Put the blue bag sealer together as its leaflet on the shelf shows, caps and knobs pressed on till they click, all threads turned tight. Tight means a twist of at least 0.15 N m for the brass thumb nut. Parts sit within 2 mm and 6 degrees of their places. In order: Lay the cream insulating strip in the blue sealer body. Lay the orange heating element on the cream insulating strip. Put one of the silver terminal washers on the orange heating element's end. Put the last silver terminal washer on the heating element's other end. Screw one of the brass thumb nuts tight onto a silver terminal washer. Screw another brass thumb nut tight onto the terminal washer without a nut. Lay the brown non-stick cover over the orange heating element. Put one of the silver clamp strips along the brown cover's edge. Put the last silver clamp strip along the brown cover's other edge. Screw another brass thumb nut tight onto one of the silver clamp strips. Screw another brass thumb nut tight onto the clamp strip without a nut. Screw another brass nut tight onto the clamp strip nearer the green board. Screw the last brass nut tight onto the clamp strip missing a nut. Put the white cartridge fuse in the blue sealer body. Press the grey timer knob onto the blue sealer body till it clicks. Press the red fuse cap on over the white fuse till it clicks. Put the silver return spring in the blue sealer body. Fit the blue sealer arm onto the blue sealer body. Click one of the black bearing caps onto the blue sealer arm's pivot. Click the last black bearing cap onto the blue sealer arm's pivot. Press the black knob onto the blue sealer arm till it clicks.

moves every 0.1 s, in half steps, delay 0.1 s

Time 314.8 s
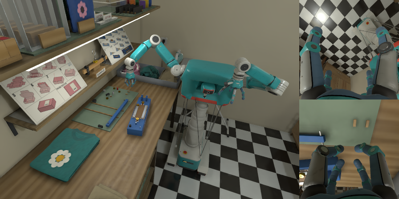C536 R465703591501600501582499557034t500476623i524500623m500524623r476500623e515617629 L635653480500600500405500530126t500573623i573500623m500427623r427500623e701632480

R471496582503404499500
R474496575501412498500e510520535
R479496564500424500500e506520531
R484498546500444500500e505514521
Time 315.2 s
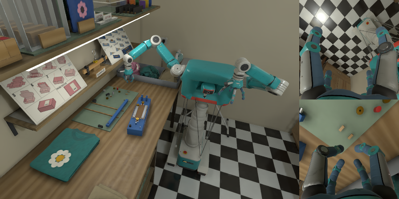C536 R460703606500600501535499594034t500476623i524500623m500524623r476500623e517621637 L635653480500600500405500530126t500573623i573500623m500427623r427500623e701632480

R490498531502462501500
R496498516503480499500
hold
R500498500500500500500
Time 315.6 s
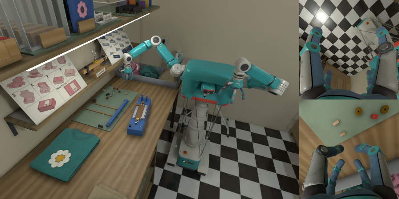C536 R457703613500600502504498600034t500476623i524500623m500524623r476500623e518623640 L635653480500600500405500530126t500573623i573500623m500427623r427500623e701632480

hold
hold
B507500500
B519500499
B531500499
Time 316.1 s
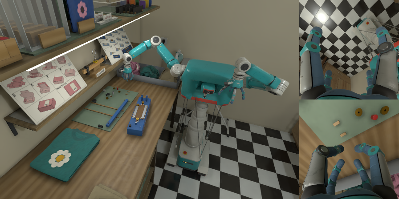C536 R457703613500600501505499600034t500476623i524500623m500524623r476500623e518623639 L635653480500600500405500530126t500573623i573500623m500427623r427500623e700632479

B543500498
B552500497
B557500496
B559499496
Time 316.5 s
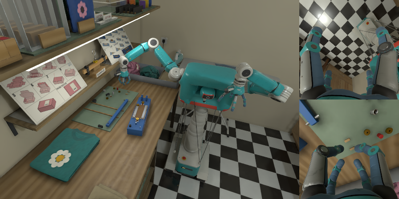C536 R450703592500600502505498600034t500476623i524500623m500524623r476500623e512623622 L628653459500600500405500531126t500573623i573500623m500427623r427500623e695632461

B558499497
B552499499
B543499501
B531499502
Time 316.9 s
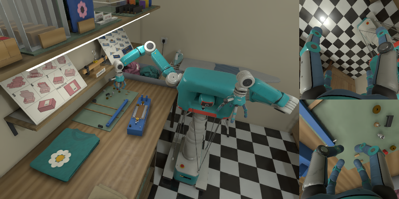C536 R444703571500600502506498600034t500476623i524500623m500524623r476500623e506623600 L619654436500600500405500532126t500573623i573500623m500427623r427500623e686632437

B518499503
hold
hold
hold
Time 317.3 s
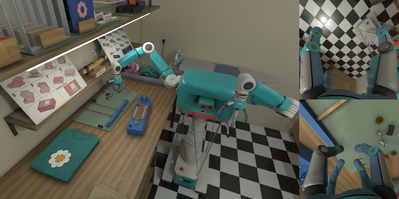C536 R441703565500600502506498600034t500476623i524500623m500524623r476500623e503623592 L618653430500600500405500532126t500573623i573500623m500427623r427500623e683632429

hold
hold
hold
R501498503
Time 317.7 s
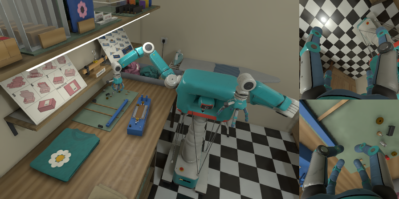C536 R441703565500600502506498600034t500476623i524500623m500524623r476500623e503623591 L618653430500600500405500532126t500573623i573500623m500427623r427500623e683632429

hold
hold
hold
R496520503
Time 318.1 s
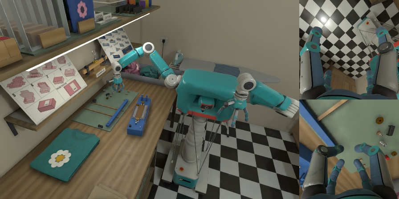C536 R441703565500600502506498600034t500476623i524500623m500524623r476500623e503623591 L618653430500600500405500532126t500573623i573500623m500427623r427500623e683632429

R490546506
R474562511502500505500
R459562516504500514500
R449540522507500524500
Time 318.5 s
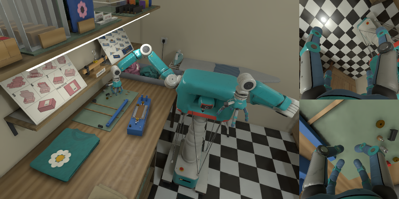C536 R437714567497600502506498600034t500476623i524500623m500524623r476500623e499625589 L618653430500600500405500532126t500573623i573500623m500427623r427500623e684632429

R441514524511500534500
R438500525511498538500
R438498525511498538500
R444498524511500534500
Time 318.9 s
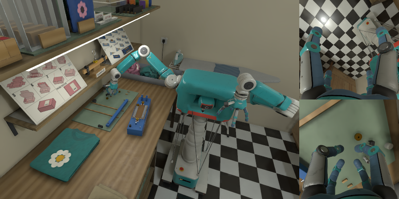C536 R423718572473596510507492599034t500476623i524500623m500524623r476500623e495626586 L618653430500600500405500532126t500573623i573500623m500427623r427500623e684632429

R451498519510500528500e489504487
R464498515505500519500
R479498509502500513500
R490498506
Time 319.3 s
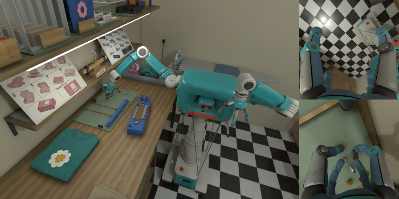C536 R413718576456588516509487599034t500476623i524500623m500524623r476500623e493627583 L618653430500600500405500532126t500573623i573500623m500427623r427500623e683632429

R497498501501498503500
hold
hold
R503494481498502495500
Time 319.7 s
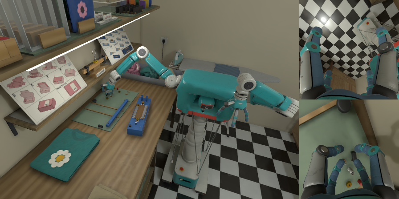C536 R413718576454587516509487599034t500476623i524500623m500524623r476500623e492627583 L618653430500600500405500532126t500573623i573500623m500427623r427500623e683632429

R509492459497502489500
R513490436495500484500
R518490418493500480500
R519488408492500477500
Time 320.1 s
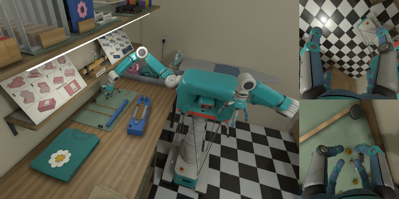C536 R415716565462592513508489599034t500476623i524500623m500524623r476500623e491628582 L618653430500600500405500532126t500573623i573500623m500427623r427500623e683632429

R520488406493500476500
R519488408493500476500
R518488405492502477500
R520488406492502477500
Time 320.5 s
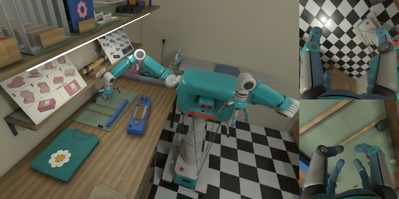C536 R419714544479598508507493600034t500476623i524500623m500524623r476500623e486632577 L618653430500600500405500532126t500573623i573500623m500427623r427500623e683632429

R520490410492500477500
R516490422493500480500
R513490436495500484500
R509492455497500489500
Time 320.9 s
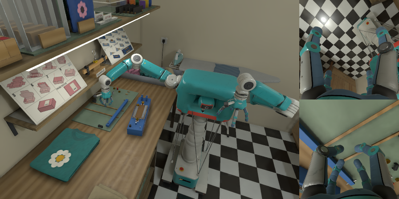C536 R424712525495600503506497600034t500476623i524500623m500524623r476500623e480639570 L618653430500600500405500532126t500573623i573500623m500427623r427500623e683632429

R507496472497500494500
R505496487
hold
hold
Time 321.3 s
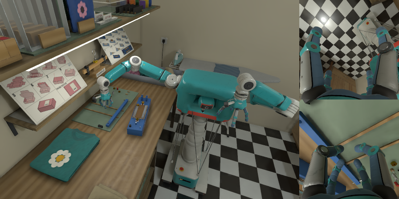C536 R425711520500600501506499600034t500476623i524500623m500524623r476500623e477642566 L618653430500600500405500532126t500573623i573500623m500427623r427500623e683632429

R499498502
R500500500
R503508486
R507516472
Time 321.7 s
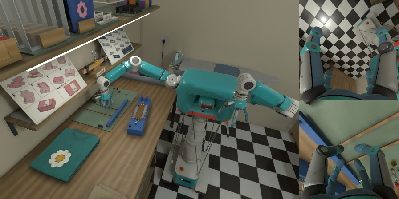C536 R425711519500600501506499600034t500476623i524500623m500524623r476500623e477642566 L618653430500600500405500532126t500573623i573500623m500427623r427500623e683632429

R508520461
R510520457498502499500
R508516465
R504512480
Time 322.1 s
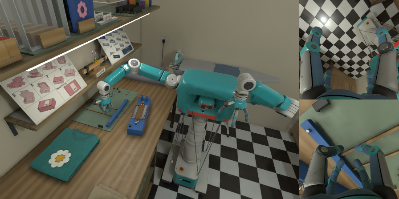C536 R426716512500600501506499600034t500476623i524500623m500524623r476500623e475646562 L618653430500600500405500532126t500573623i573500623m500427623r427500623e683632429

R502504492
hold
hold
hold
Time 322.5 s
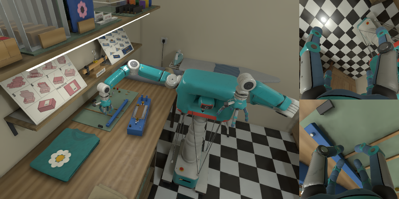C536 R427718509500600501507499600034t500476623i524500623m500524623r476500623e474648560 L618653430500600500405500532126t500573623i573500623m500427623r427500623e683632429

hold
R502498501
hold
R501498503e497514505
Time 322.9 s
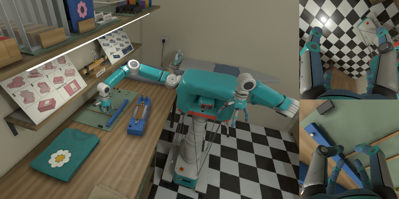C536 R427718508500600501507499600034t500476623i524500623m500524623r476500623e474648560 L618653430500600500405500532126t500573623i573500623m500427623r427500623e683632429

Re497514505
hold
Re497516505
hold
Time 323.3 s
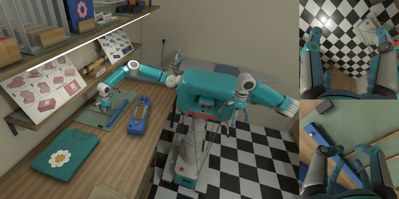C536 R427718508500600501506499600034t500476623i524500623m500524623r476500623e474649561 L618653430500600500405500532126t500573623i573500623m500427623r427500623e683632429

R500500504e498520508
Re496524507
Re496528507
Re498528508
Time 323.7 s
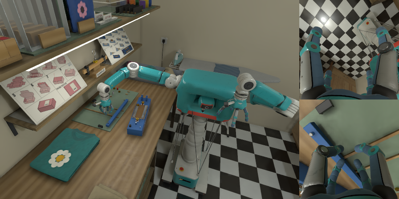C536 R427718509500600501506499600034t500476623i524500623m500524623r476500623e474654563 L618653430500600500405500532126t500573623i573500623m500427623r427500623e683632429

R501500503e496536507
R501498503e496544507
Re497550505
Re497554501 Le498502499
